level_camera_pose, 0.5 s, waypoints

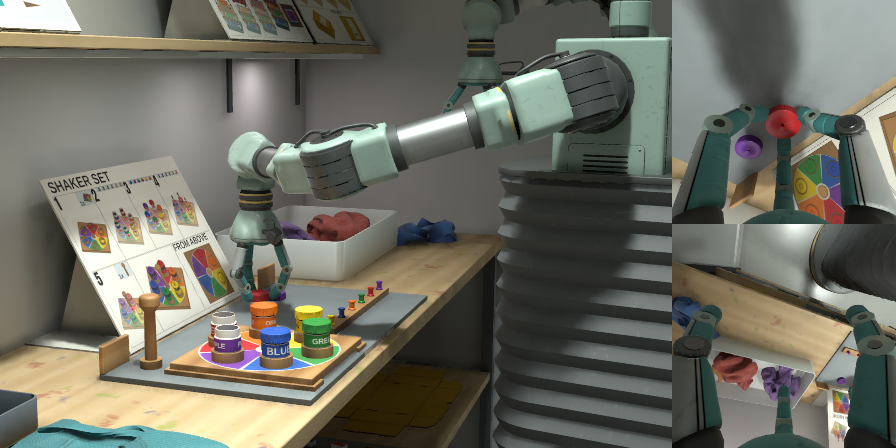R 303 142 2094, 0 100 0, -50 0 -87, 142, tips 0 -82 147, 71 41 147, -71 41 147. L -140 406 1713, 0 100 0, -58 0 -81, 36, tips 0 24 146, 23 -14 146, -23 -13 146. Base. Camera 447, 0 16 99, 100 0 0
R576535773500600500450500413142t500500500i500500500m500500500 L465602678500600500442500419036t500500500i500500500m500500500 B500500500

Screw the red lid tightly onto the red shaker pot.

L461592645500600500502500400021t500488495i484510493m515509493
